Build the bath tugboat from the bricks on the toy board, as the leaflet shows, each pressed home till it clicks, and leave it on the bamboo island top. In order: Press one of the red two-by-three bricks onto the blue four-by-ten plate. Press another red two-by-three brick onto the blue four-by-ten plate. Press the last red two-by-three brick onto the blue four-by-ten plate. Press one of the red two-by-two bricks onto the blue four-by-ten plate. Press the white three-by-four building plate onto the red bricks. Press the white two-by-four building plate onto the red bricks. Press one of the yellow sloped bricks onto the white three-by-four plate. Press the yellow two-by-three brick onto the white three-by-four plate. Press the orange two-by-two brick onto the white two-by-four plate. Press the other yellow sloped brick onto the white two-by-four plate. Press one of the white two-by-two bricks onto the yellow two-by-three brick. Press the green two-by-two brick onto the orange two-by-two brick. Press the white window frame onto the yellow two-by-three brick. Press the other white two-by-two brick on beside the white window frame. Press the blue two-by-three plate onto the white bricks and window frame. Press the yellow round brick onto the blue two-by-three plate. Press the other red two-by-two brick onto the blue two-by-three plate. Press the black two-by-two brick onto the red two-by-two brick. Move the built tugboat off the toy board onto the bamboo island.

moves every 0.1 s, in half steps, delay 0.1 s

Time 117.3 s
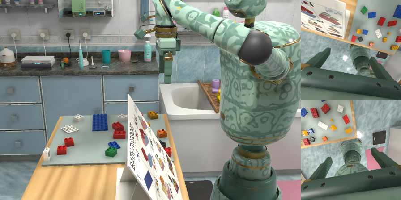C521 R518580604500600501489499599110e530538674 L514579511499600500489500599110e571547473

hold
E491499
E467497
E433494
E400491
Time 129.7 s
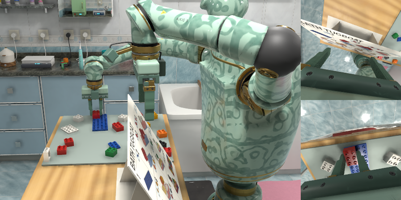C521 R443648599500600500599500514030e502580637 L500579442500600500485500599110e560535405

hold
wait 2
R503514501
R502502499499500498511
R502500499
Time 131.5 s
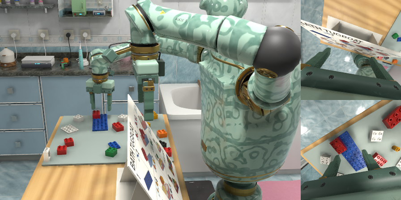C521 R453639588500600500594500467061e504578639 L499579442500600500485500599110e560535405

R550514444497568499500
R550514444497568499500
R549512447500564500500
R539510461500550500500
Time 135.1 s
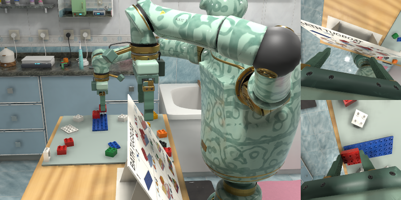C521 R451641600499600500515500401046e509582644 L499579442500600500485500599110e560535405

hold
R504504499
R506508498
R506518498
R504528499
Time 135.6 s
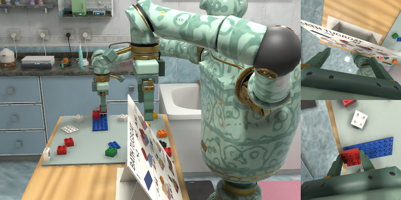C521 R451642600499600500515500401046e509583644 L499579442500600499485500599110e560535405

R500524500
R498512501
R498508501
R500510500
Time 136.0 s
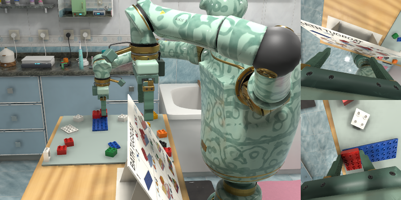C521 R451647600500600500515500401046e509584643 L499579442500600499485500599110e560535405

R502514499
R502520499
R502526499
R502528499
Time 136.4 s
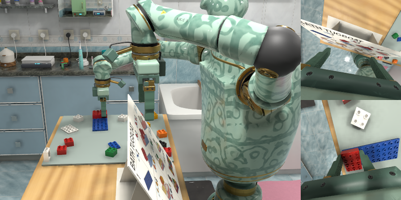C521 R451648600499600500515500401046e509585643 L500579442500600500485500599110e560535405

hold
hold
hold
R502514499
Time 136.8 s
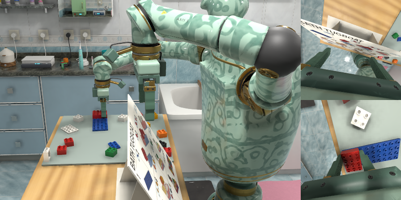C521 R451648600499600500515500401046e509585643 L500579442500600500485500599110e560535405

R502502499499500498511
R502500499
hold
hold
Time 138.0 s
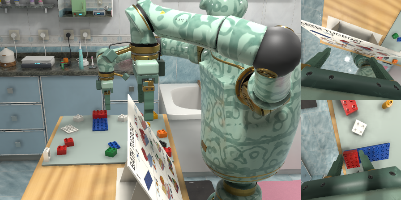C521 R460639600499600500520500402045e516581649 L499579442500600500485500599110e560535405

R594512501499486498500
R594516501499484498500
R587514501501484497500
R568512502501488497500
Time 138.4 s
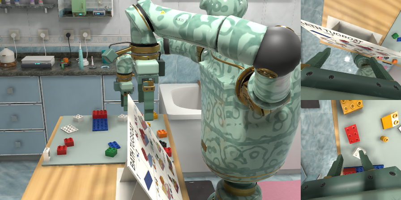C521 R480642600499600500532500405045e527581657 L499579442500600500485500599110e560535405

R542508500499494498500
R521506499
hold
hold
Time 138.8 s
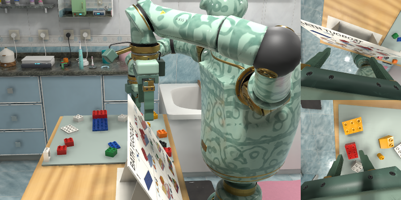C521 R488644600500600500535500406045e530581658 L499579442500600500485500599110e560535405

R502500499500498500500
hold
hold
R501502497
R504506494
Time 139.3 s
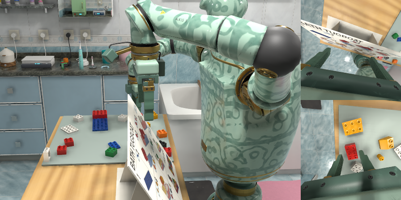C521 R488644600500600500536500407045e530581658 L499579442500600499485500599110e560535405

R505512496
R504516499
R502520499
R500520500
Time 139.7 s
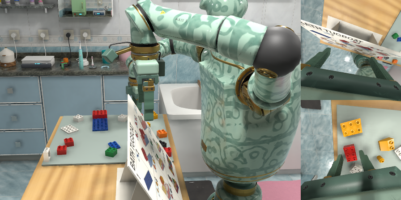C521 R488647599500600500536500407045e529582658 L499579442500600499485500599110e560535405

R501514502
R501510502500500500474
hold
hold
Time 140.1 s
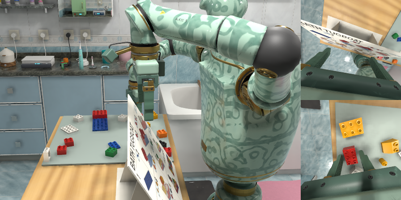C521 R488650600500600500536500407031e529583658 L499579442500600499485500599110e560535405

hold
R502496499
R502476499
R497456499500498500500
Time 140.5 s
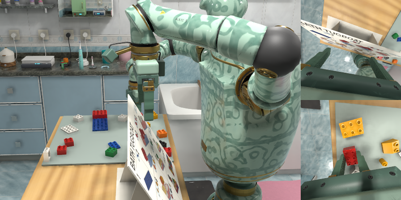C521 R488648599500600500536500407030e530582658 L499579442500600499485500599110e560535405

R490448495500490500500
R478452491500480500500
R458462483500462500500
R438470475500446500500
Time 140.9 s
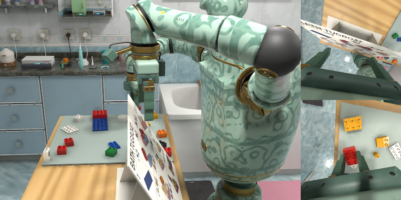C521 R483638597500600499551500414030e526580656 L499579442500600499485501599110e560535405

R433480471502438499500
R431486471500436500500
R431492473501438502500
R431496473501438502500
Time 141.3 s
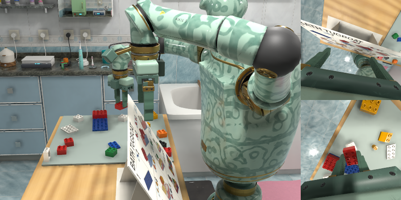C521 R468635591501600500584499446030e513579648 L499579442500600499485501599110e560535405

R433502472501436502500
R433508472499436503500
R431514473499438503500
R434518474501440502500
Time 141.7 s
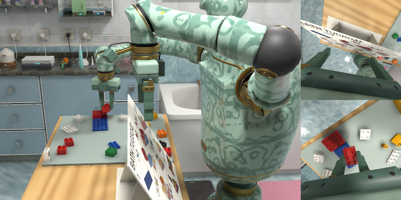C521 R454636585501600500599499490030e503578638 L499579442500600499485501599110e560535405

R450524479501452502500
R470528487501470502500
R485534495501486502500
R497536499
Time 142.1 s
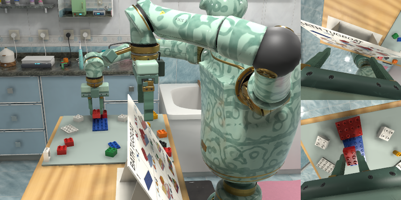C521 R446642582500600500599500515030e498580631 L499579442500600499485501599110e560535405

R503524501498500501500
hold
hold
hold
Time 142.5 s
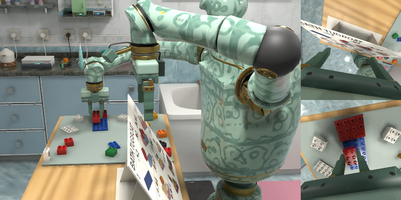C521 R446645582500600500599500515030e498582631 L499579442500600499485500599110e560535405

R499506503
R496510506500498500500
R498510505
R501510502
R503516501
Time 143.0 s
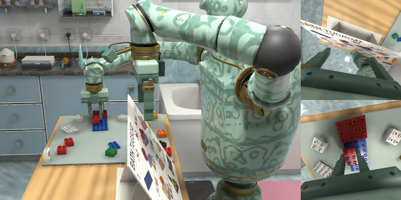C521 R445647583500600499599500516030e498583631 L499579442500600499485500599110e560535405

R503524501
R503530501
R503534501
hold
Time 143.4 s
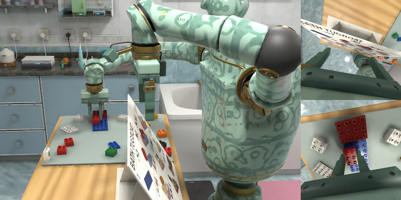C521 R445647583499600499599501515030e498583631 L500579442500600500485500599110e560535405

R503534501
hold
hold
R503518501
R504506499
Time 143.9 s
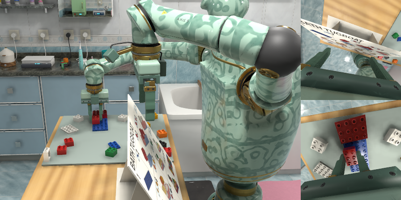C521 R445648583500600500599501515030e498583631 L500579442500600500485500599110e560535404

R501496496500502500500
hold
R502496499500500500500
R501500504
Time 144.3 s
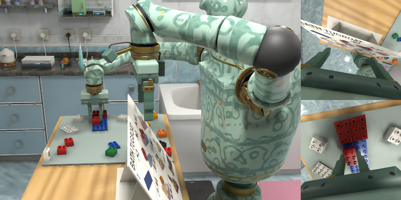C521 R445648582500600500599500515030e498583631 L499579442500600500485500599110e560535405

hold
R503500503
R504498499
hold
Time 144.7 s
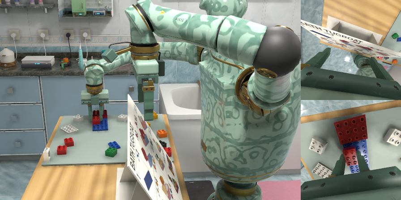C521 R445648583500600500599500515030e498583631 L499579442500600499485500599110e560535405

R501500497
R500504500
R500510500
R500516500
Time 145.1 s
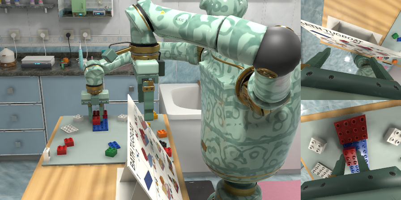C521 R445648583500600500599500515030e498583631 L499579442500600500485500599110e560535405

R500522500
R501524502
R501526502
hold
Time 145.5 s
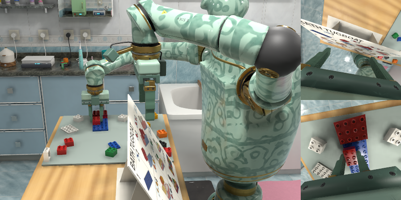C521 R446648583499600499599501515030e498584631 L500579442500600500485500599110e560535405

hold
R498512501
R498502501499500498511
R498500501
R500498500500500500500
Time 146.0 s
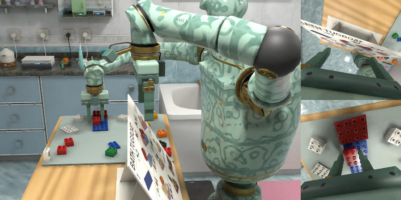C521 R445649583500600499599500515041e498584631 L499579442500600500485500599110e560535404

hold
R503494501
R500474500
R502450499500498500500
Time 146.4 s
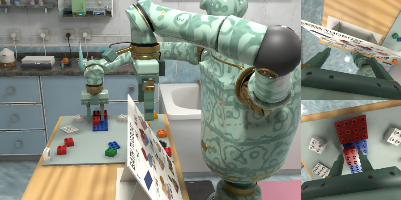C521 R445646583500600499599500515041e498582631 L499579442500600499485501599110e560535405

R510446492500490500500
R521456482500476500520
R538470463500454500500
R554478449500434500500
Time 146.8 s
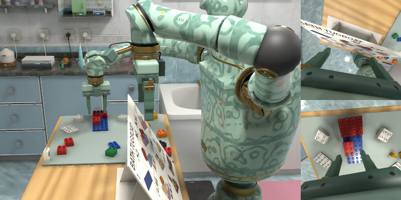C521 R450637579499600499594501533061e499577632 L499579442500600499485501599110e560535405

R561484443500428500500
R562488442499426498500
R562496442501426497500
R562500442500424500500
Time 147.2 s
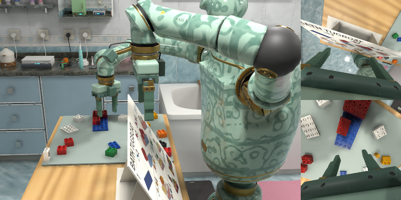C521 R463635567500600500563500578061e497574630 L499579442500600499485501599110e560535405

R562502442500426500500
R562506442499426498500
R562508442499426498500
R563510444499426498500
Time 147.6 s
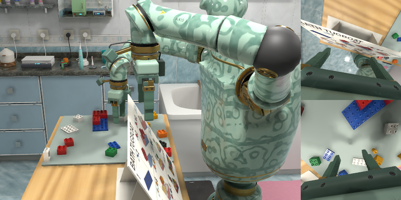C521 R476636554500600500512500599061e494573624 L499579442500600499485501599110e560535405

R563510444500426500500
R563512444500426500500
R562512442497428499500
R562512442499428498500
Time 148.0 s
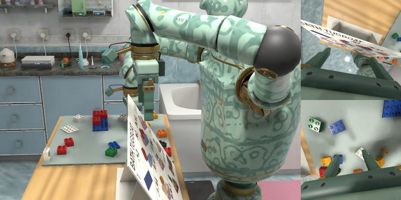C521 R489639542500600500457500590061e489572613 L499579442500600499485501599110e560535405

R563512444500426500500
R563512444498426501500
R564512442498426501500
R562510442500426500500
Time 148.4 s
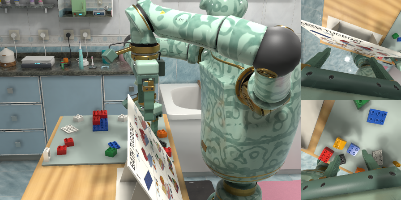C521 R503642530500600500416499555061e485571598 L499579442500600499485501599110e560535405

R563508444500426500500
R560506447497430499500
R547506458497446499500
R529504475500466500500
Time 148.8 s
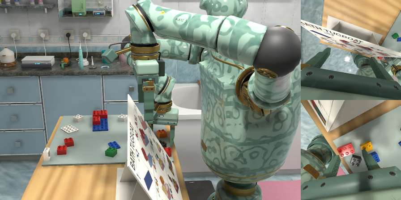C521 R515643519500600500400500508061e485569582 L499579442500600499485501599110e560535405

R515500488500484500500
hold
hold
hold
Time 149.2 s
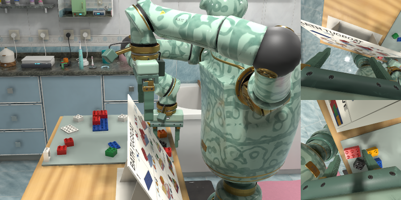C521 R516644518500600500400500500061e485569579 L499579442500600499485500599110e560535405

R495502504e501492502
R491506505e500488506
R492512503e501496502
R498518501
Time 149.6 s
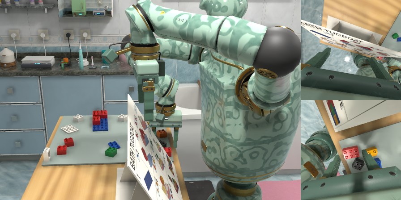C521 R515645518500600500400500501061e485568580 L499579442500600499485500599110e560535405

R503522501
R501522502
R500516500
R502508499500500500474
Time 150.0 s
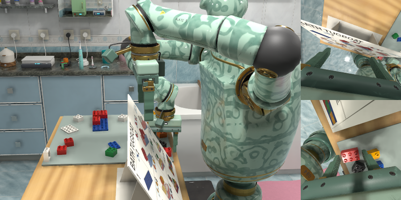C521 R515650518500600500400500501061e485570579 L499579442500600500485500599110e560535404

hold
hold
hold
R500494500
R500464500
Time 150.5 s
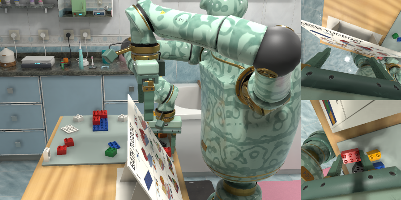C521 R515650518500600500400500501046e485570579 L499579442500600500485500599110e560535404

R499436503e504450511
R489432512500506500500e506442523
R476442528500516500500e507448544
R452456551499530498500
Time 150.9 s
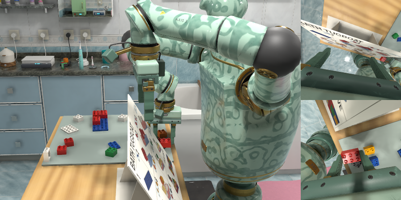C521 R514638520500600500400500504046e486560584 L499579442500600500485500599110e560535405

R434470572500542500500
R426480581502548499500
R425488581502550499500
R424494579503550501500
